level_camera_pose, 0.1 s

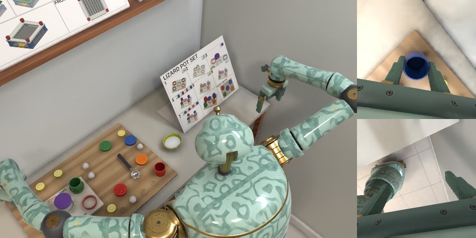R 392 1014 937, 0 100 -1, 81 1 58, 110. L -625 1153 567, -17 98 4, 18 0 98, 45. Base. Camera 1199, 0 77 64, 100 0 0
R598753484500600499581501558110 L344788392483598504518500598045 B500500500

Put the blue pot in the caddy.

L344781391483598503517500598035
